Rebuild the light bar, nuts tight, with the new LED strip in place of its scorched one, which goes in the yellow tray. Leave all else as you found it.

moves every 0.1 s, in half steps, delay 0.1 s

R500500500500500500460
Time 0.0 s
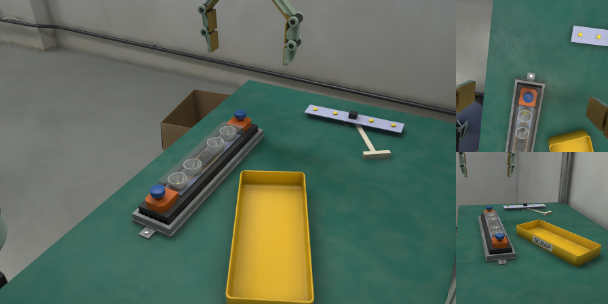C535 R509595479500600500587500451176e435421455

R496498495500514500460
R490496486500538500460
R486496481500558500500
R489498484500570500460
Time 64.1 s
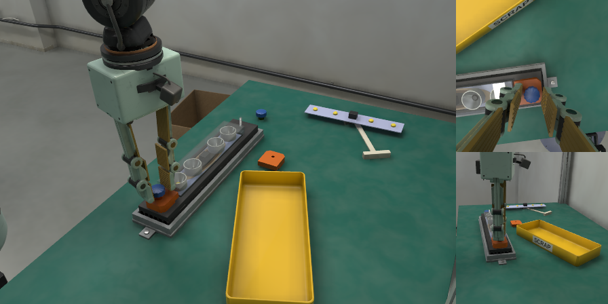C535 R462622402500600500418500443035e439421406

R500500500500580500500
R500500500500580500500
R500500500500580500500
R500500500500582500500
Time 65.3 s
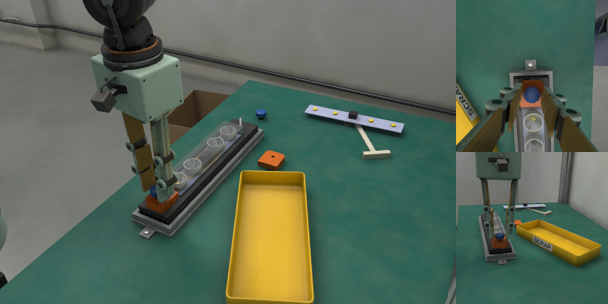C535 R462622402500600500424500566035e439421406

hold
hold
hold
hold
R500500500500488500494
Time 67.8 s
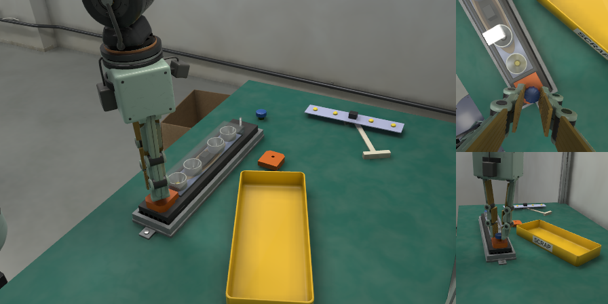C535 R463621402500600500547500412025e439421406

R500500500501420502500
R500500500500420500500
R500500500500420500500
R500500500500420500500
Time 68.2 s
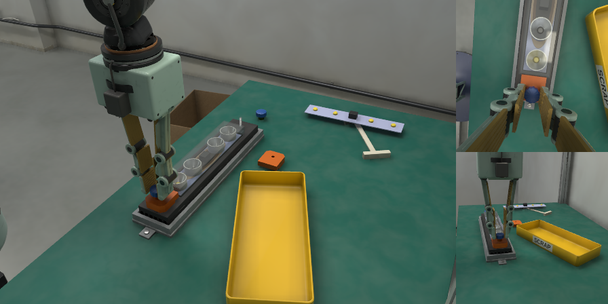C535 R463621402500600500593500462025e439421406

R500500500500418500500
R500500500500420500500
R500500500500420500500
R500500500500418500500
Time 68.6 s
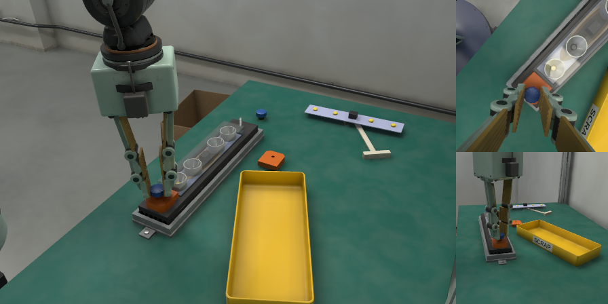C535 R463621402500600500597500523025e439421406

R500500500500418500500
R500500500500420500500
R500500500500420500500
R500500500500424500500
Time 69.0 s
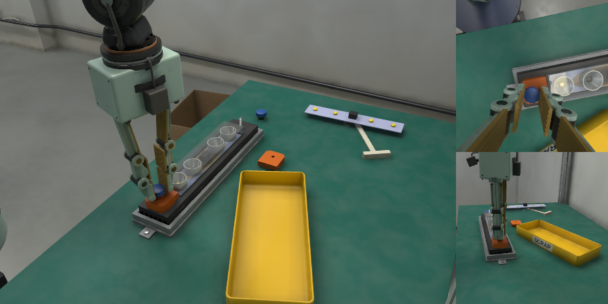C535 R462621402500600500566500575025e438421406

R500500500500450500500
hold
hold
hold
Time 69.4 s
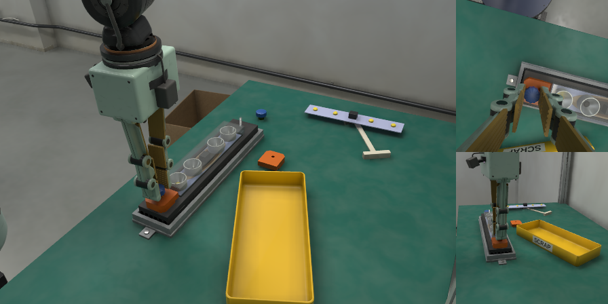C535 R462621402500600500541500591025e438421406

R500500500500500500510
hold
hold
hold
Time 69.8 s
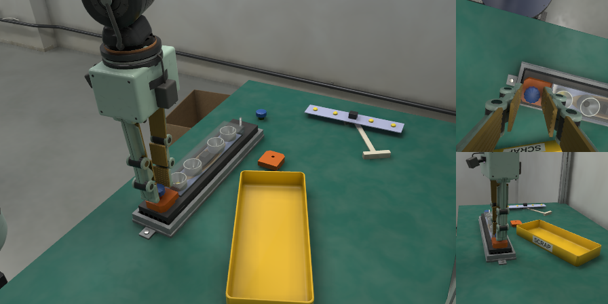C535 R462621402500600500541500591036e438421406

R500500500500516500500
R500500500500548500500
R502500499500572500500
R502500499500580500500
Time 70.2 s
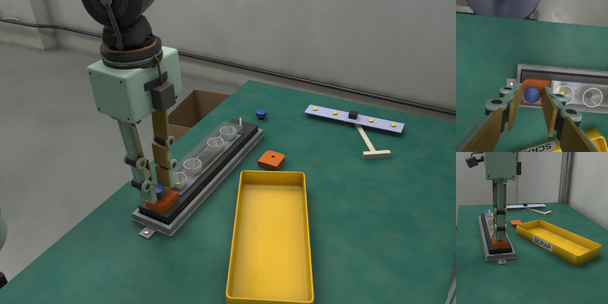C535 R463621402500600500567500574036e438421406

R500500500500580500500
R498500501500580500500
R500500500500582500500
R500500500500582500500
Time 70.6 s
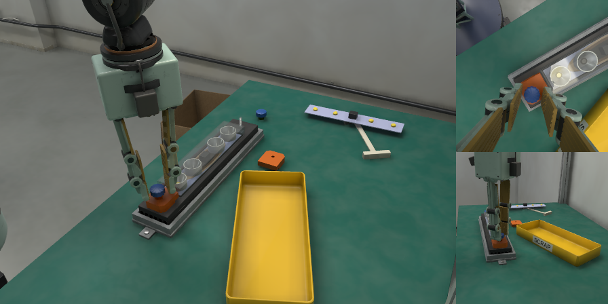C535 R463621402500600500596500529036e438421406

R500500500500580500500
R500500500500580500500
R500500500500580500500
R500500500500580500500
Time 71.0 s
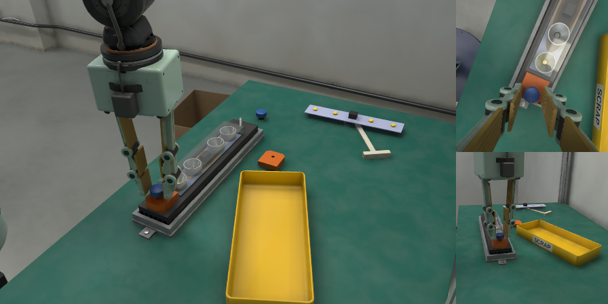C535 R463621402500600500595500468036e438421406

R500500500500580500500
R500500500500580500500
R500500500500580500500
R500500500500580500500
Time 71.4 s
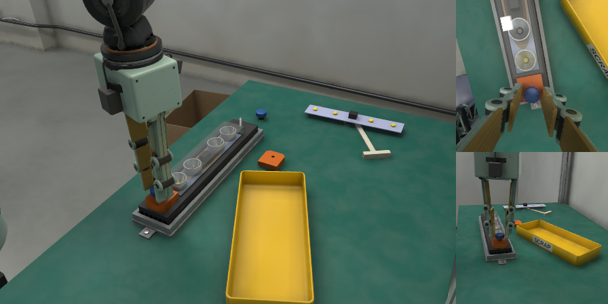C535 R463621402500600500552500415036e438421406

R500500500500580500500
R500500500500580500500
R500500500500580500500
R500500500500580500500
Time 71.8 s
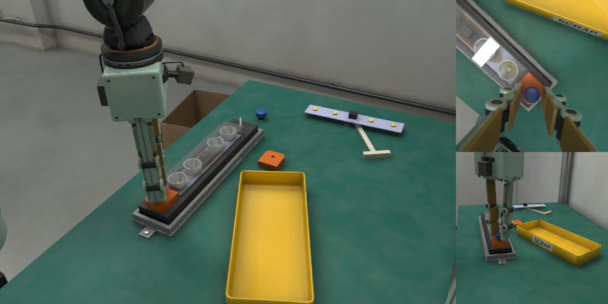C535 R463621402500600500493500400036e439421406

R500500500500582500500
R500500500500582500500
R500500500500580500500
R500500500500580500500
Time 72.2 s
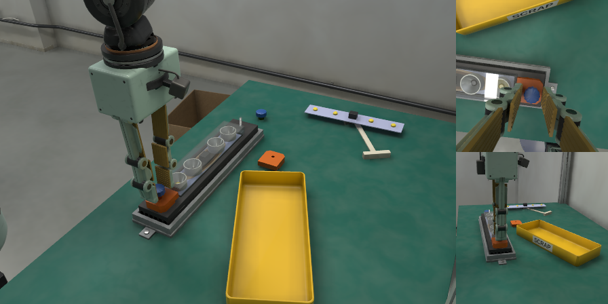C535 R463621402500600500442500418036e439421406

R500500500500580500500
R500500500500580500500
R500500500500580500500
R498500501500580500500
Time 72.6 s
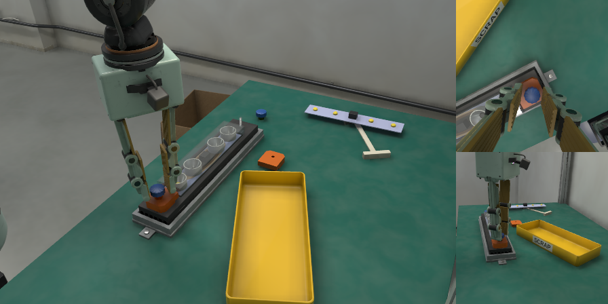C535 R463621402500600500406500466036e439421406

R498500501500580500500
R500500500499580498500
R502500499500580500500
R500500500500580500500
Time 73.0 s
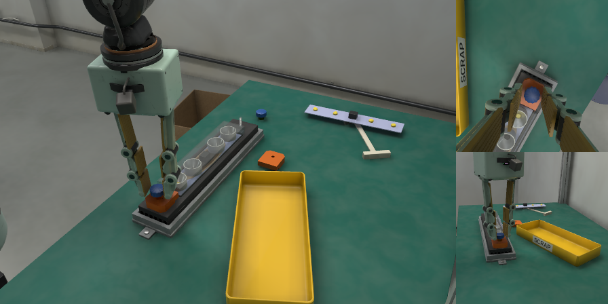C535 R463621402500600500406500534036e439421406

R500500500500576500500
R498500501500546500500
R500500500500514500500
hold
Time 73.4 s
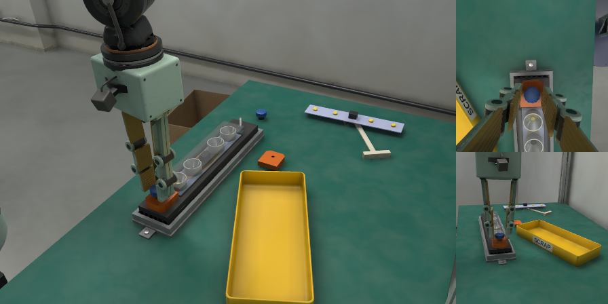C535 R462621402500600500424500565036e438421406

R500500500500500500485
hold
hold
hold
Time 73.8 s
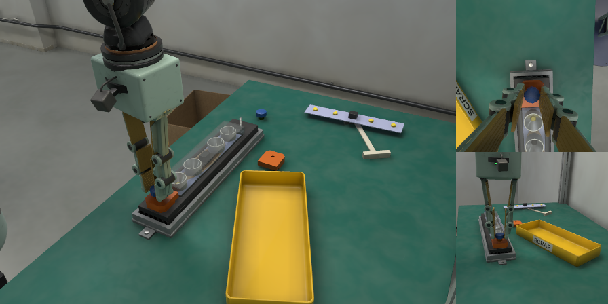C535 R462621402500600500425500566026e439421406

hold
hold
R500500500500494500494
R500500500500466500500
R500500500500434500500
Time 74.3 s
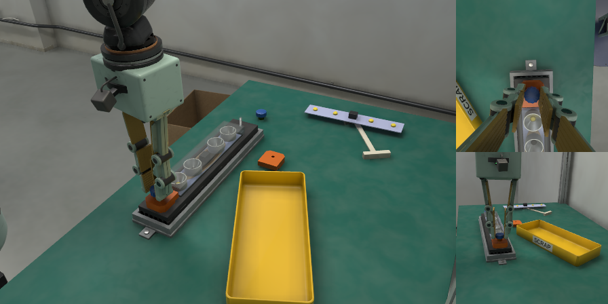C535 R462621402500600500421500562026e439421406

R500500500500420500500
R500500500500420500500
R500500500500420500500
R500500500500420500500
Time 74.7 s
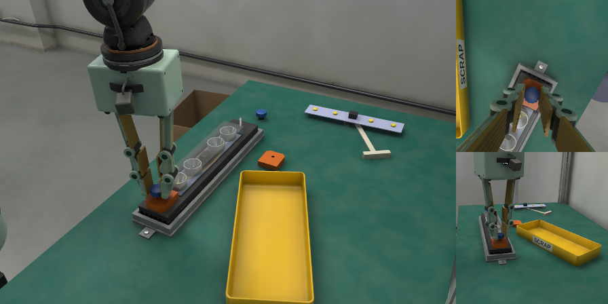C535 R463621402500600500400500507026e439421406

R500500500500420500500
R500500500500420500500
R500500500500420500500
R500500500500420500500
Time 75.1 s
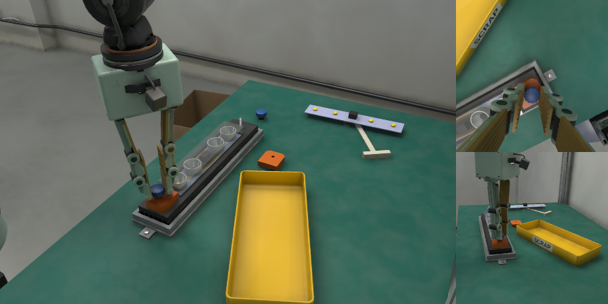C535 R463621402500600500415500448026e438421406

R500500500500420500500
R500500500500420500500
R500500500500418500500
R500500500500418500500
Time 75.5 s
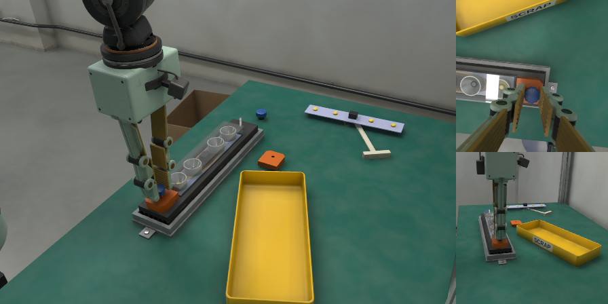C535 R463621402500600500461500408026e438421406

R500500500500420500500
R500500500500420500500
R500500500500420500500
R500500500500420500500
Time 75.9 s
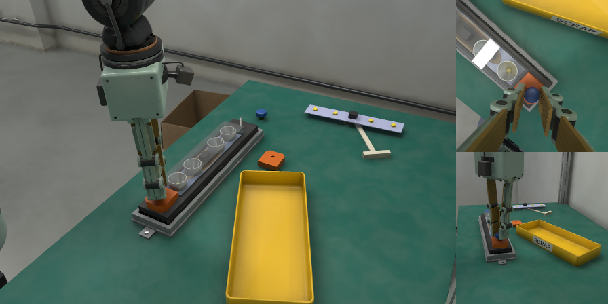C535 R463621402500600500514500401026e438421406

R500500500500420500500
R500500500500418500500
R500500500500420500500
R499500498500420500500
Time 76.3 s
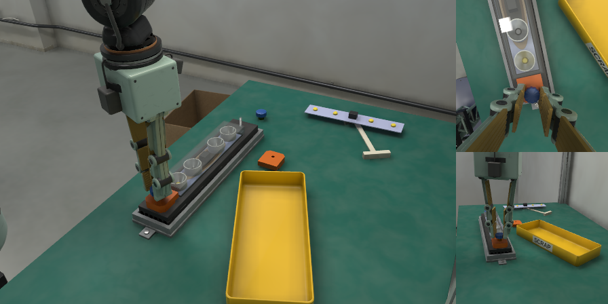C535 R463621402500600500574500433026e438421406

R499500498500420500500
R500500500500420500500
R500500500498418501500
R500500500500418500500
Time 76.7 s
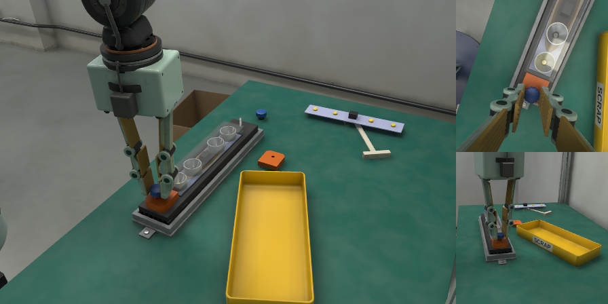C535 R463621402500600500599500488026e438421406

R500500500500420500500
R499500498500418500500
R500500500500418500500
R500500500500420500500
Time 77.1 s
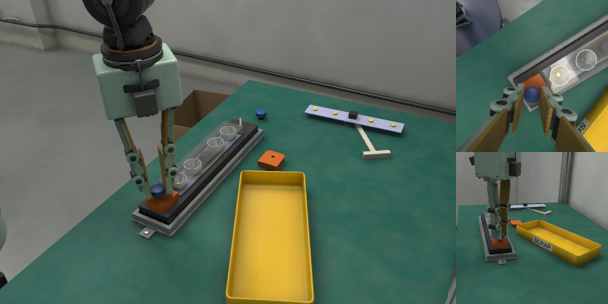C535 R463621402500600500588500548026e438421406

R500500500500420500500
R500500500500420500500
R500500500500442500500
R500500500500474500500
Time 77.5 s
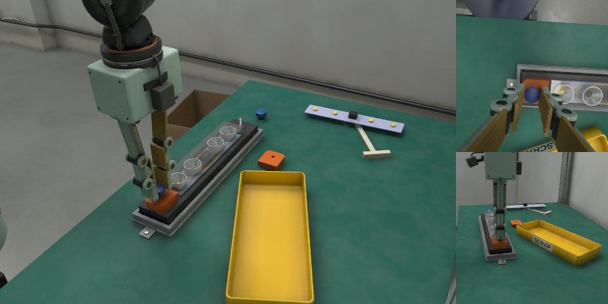C535 R462621402500600500546500589026e438421406

hold
hold
R500500500500500500510
R500500500500500500509
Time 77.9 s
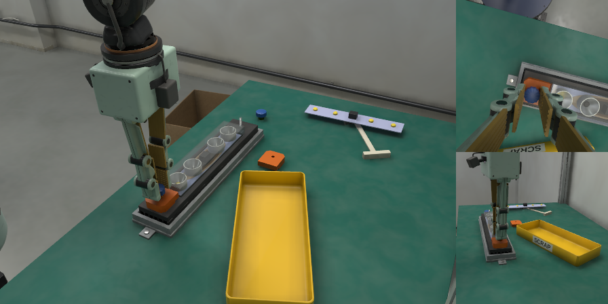C535 R462621402500600500541500591026e438421406

hold
hold
hold
hold
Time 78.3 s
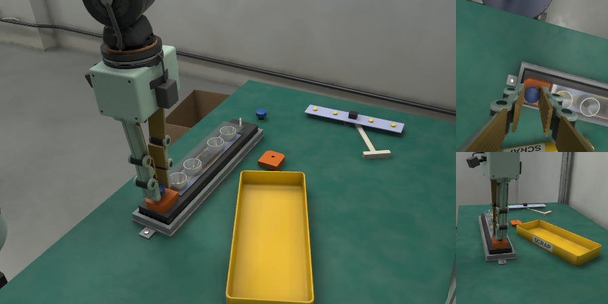C535 R462621402500600500540500591027e438421406

hold
R500500500500522500500
R500500500500554500500
R500500500500576500500
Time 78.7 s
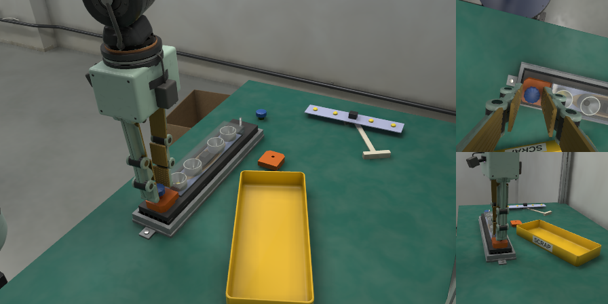C535 R463621402500600500551500586035e438421406

R500500500500582500500
R500500500500580500500
R500500500500580500500
R500500500500580500500
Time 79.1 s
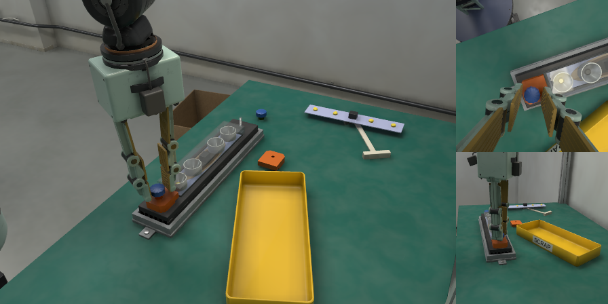C535 R463621402500600500588500548035e438421406

R500500500500580500500
R500500500500580500500
R500500500500580500500
R500500500500580500500
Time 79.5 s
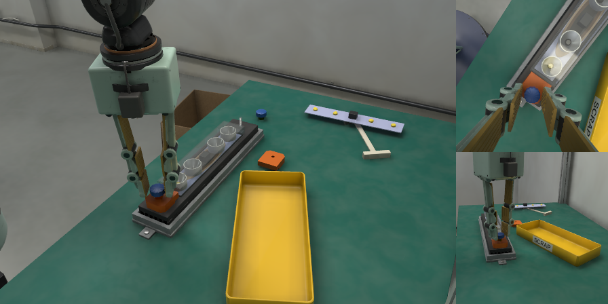C535 R462621402500600500598500480035e438421406

R502500499500582500500
R502500499500582500500
R500500500500580500500
R498500501500580500500
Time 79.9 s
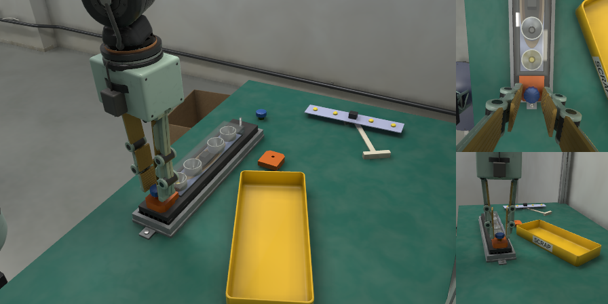C535 R463621402500600500568500427035e438421406

R500500500500580500500
R500500500500580500500
R500500500500580500500
R500500500500580500500
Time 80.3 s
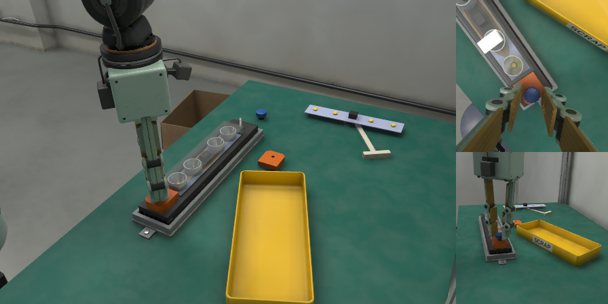C535 R462621402500600500513500401035e438421406

R500500500500580500500
R500500500500580500500
R500500500500580500500
R500500500500580500500
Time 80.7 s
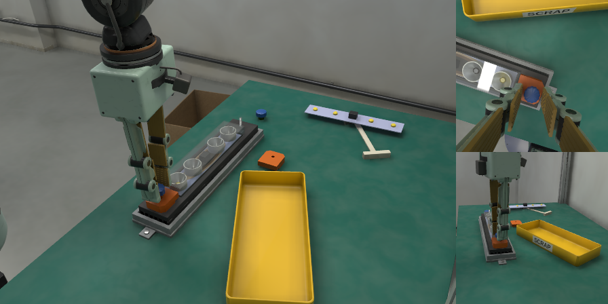C535 R462621402500600500453500411035e438421406

R500500500500580500500
R500500500500580500500
R500500500500580500500
R500500500502582499500
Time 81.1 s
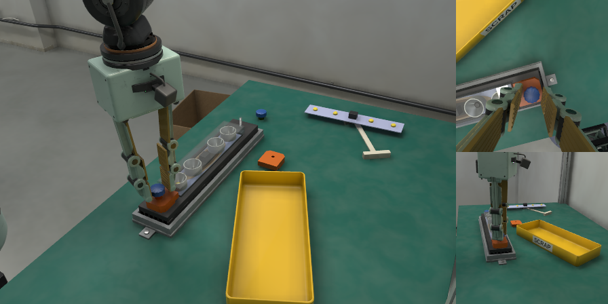C535 R463621402500600500415500448035e438421406

R500500500502582499500
R500500500500580500500
R500500500500580500500
R500500500500580500500
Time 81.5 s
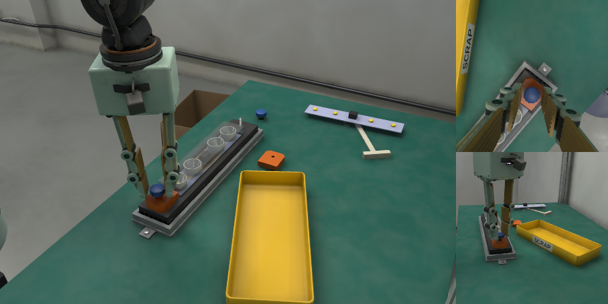C535 R463621402500600500401500515035e438421406

R500500500500580500500
R501500502500570500500
R500500500500540500500
hold
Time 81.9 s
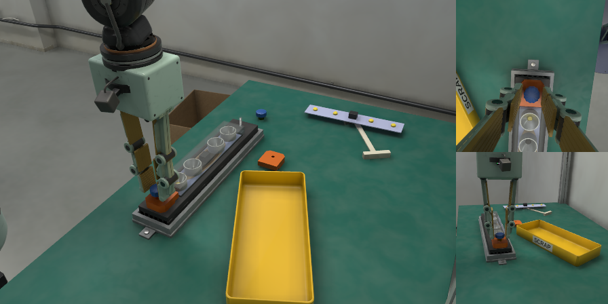C535 R463621402500600500424500564035e438421406

hold
R500500500500498500486
hold
hold
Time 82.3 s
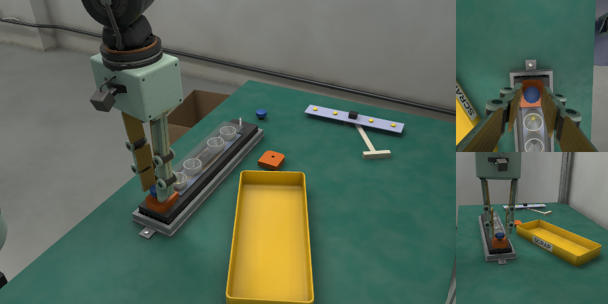C535 R462621402500600500424500565029e438421406

hold
R500500500500490500500
R500500500500460500494
R500500500500432500500
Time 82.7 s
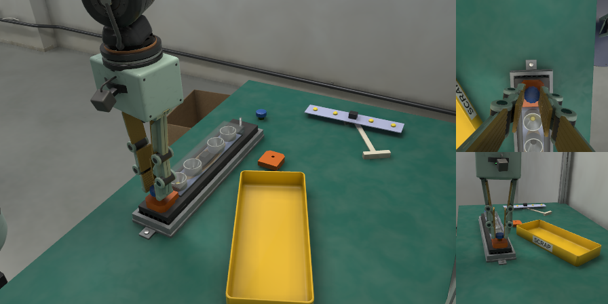C535 R463621402500600500420500560025e438421406

R500498500500420500500
R500500500500420500500
R500500500500420500500
R500500500500418500500
